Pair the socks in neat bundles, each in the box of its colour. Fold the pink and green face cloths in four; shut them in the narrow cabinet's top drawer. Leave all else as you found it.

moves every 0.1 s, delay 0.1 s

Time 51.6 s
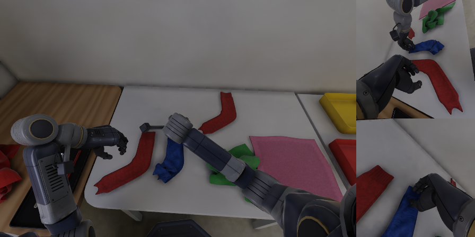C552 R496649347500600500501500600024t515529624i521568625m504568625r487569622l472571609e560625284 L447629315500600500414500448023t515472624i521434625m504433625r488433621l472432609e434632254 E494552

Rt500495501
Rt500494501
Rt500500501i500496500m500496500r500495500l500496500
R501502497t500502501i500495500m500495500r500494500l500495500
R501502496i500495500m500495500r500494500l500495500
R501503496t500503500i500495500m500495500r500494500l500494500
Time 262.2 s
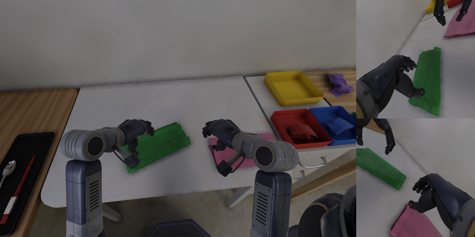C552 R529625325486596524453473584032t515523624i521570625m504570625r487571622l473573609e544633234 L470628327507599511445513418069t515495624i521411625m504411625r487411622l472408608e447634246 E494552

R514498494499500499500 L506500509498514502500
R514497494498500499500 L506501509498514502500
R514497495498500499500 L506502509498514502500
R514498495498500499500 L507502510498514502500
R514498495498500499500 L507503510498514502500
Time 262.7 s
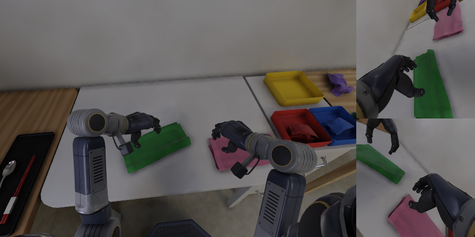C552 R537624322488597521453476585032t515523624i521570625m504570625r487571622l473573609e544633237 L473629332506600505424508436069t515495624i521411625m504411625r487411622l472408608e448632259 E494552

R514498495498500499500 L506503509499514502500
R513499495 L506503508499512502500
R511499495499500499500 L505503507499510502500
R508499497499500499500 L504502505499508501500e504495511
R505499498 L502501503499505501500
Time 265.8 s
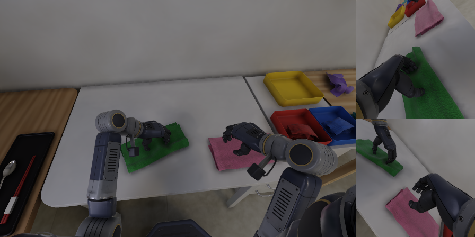C552 R544624320489598518452479585032t515523624i521570625m504570625r487571622l473573609e545634241 L479648335502600501410502456060t515493624i521419625m504417625r487419622l473420609e449632258 E494552

Li500505500m500505500r500505500l500505500
Li500505500m500505500r500505500l500505500
Li500505500m500504500r500505500l500505500
Li500505500m500504500r500505500l500505500
Li500505500m500504500r500505500l500505500
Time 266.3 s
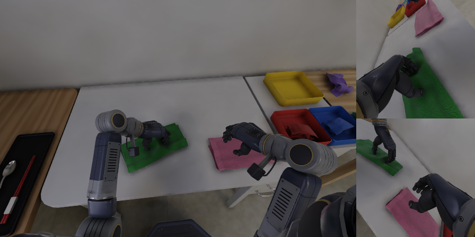C552 R544624320489598518452479585032t515523624i521570625m504570625r487571622l473573609e545634241 L479648335502600501410503456055t515494624i521425625m504423625r487427622l472428609e449632258 E494552

Li500504500m500504500r500505500l500505500
Li500505500m500504500r500505500l500505500
Lm500504500r500505500l500505500
Li500505500m500504500r500505500l500505500
Li500505500m500504501r500505500l500505500
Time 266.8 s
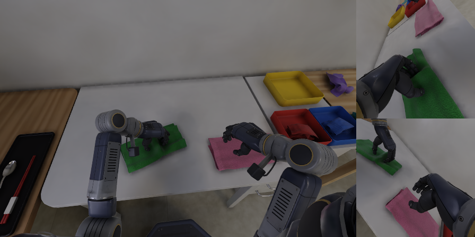C552 R544624320489598518452479585032t515523624i521570625m504570625r487571622l473573609e545634241 L479648335502600501410503456049t515494624i521430625m504429625r487434622l472436609e449632258 E494552

Li500505500m500504501r500505500l500505500
Li500505500m500504501r500505500l500505500
Li500505500m500505500r500506500l500505500
Li500505500m500505500r500506500l500506500
Li500506500m500505500r500506500l501506500
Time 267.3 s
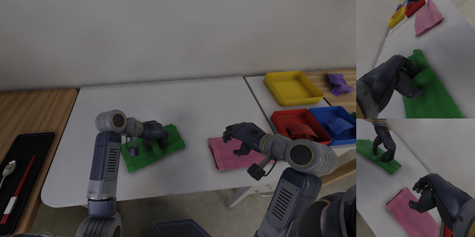C552 R544624320489598518452479585032t515523624i521570625m504570625r487571622l473573609e545634241 L479648335502600502410503456043t515494624i521437626m504436625r487442622l472444609e449632258 E494552

Li500506500m500505500r500506500l501506500
Li500506500m500505500r500506500
Li500506500m500505500r500506500
Li500506500m500505500
Li500507499m500505500
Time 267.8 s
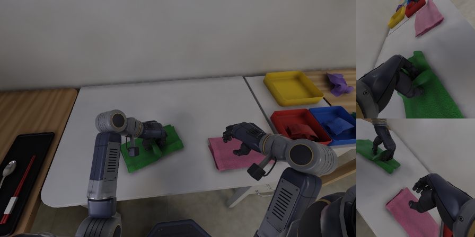C552 R544624320489598518452479585032t515523624i521570625m504570625r487571622l473573609e545634241 L479648335502600502410503456035t515493624i521445626m504443625r487451622l473451609e449632258 E494552

Li500507499m500505500
Li500506499m500505500
Lm500505500
Lm500505500
Lt500484500i500503499m500501499
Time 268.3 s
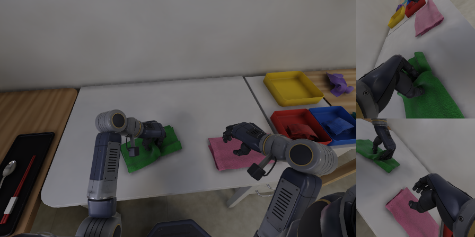C552 R544624320489598518452479585032t515523624i521570625m504570625r487571622l473573609e545634241 L479648335502600502410503456027t515493624i521454624m504450625r487453622l473451609e449632258 E494552

Lt501470496i499508496m500504497
Lt503458491i498514493m500507496
Lt504459488i497515492m501510496
Lt504464488m501510497
Lt504464488
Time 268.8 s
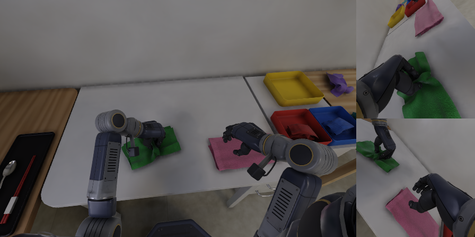C552 R544624320489598518452479585032t515523624i521570625m504570625r487571622l473573609e545634241 L479649335502600501410502456006t514477624i521457623m506454624r487453622l473451609e449632258 E494552

Lt504464487m499508496
Lt504463487
hold
Lt504463486
L500503499
L500499499
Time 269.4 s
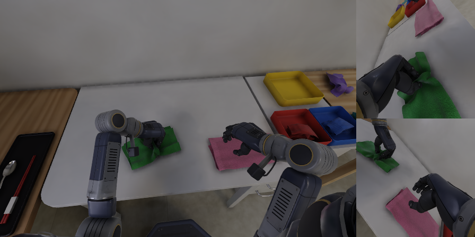C552 R544624320489598518452479585032t515523624i521570625m504570625r487571622l473573609e545634241 L479648335502600501410503456005t514476624i521456623m503455624r487453622l473451609e449632258 E494552

L500494499
L500485499
L500477499
L500475498
L500475499501500499500
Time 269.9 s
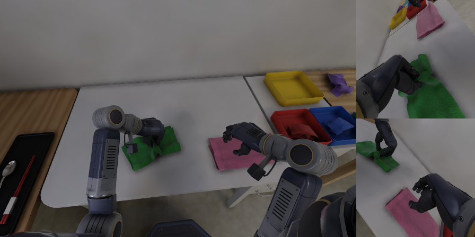C552 R544624320489598518452479585032t515523624i521570625m504570625r487571622l473573609e545634240 L479641335502600501410503456005t514475624i521455624m503455624r487453622l473451609e449631262 E494552

L500475499
L499476499500500499500
L499476499500499498500
L500476499501499498500
L501476497501499499500
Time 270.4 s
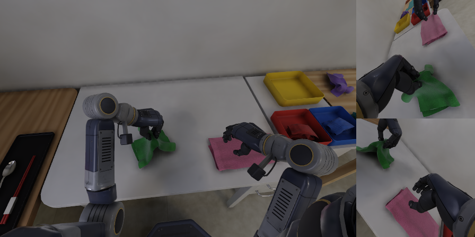C552 R544624320489598518452479585032t515523624i521570625m504570625r487571622l473573609e545634240 L479629335505600502411505455005t514475624i521455624m503455624r487453622l473451609e450629267 E494552

L501477496501499499500
L502479495501499498500
L502483495
L502487496500499499500
L501491496
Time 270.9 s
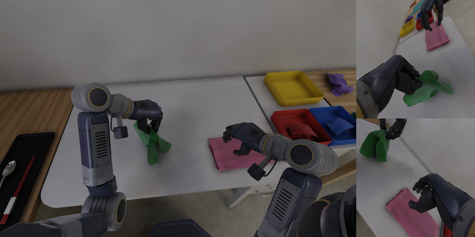C552 R544624320489598518452479585032t515523624i521570625m504570625r487571622l473573609e545634240 L480617333507600504412508454005t514474624i521455624m503455625r487453622l473451609e451626273 E494552

L500495497500499500500
L500498499
hold
hold
hold
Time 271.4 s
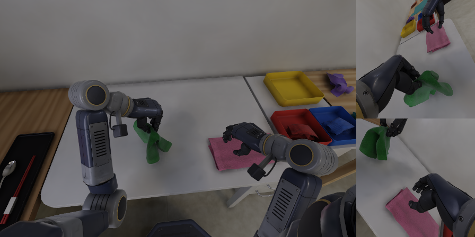C552 R544624320489598518452479585032t515523624i521570625m504570625r487571622l473573609e545634240 L480615332508600504412509453005t514474624i521455624m503455625r487453622l473451609e451626274 E494552

hold
hold
hold
hold
hold
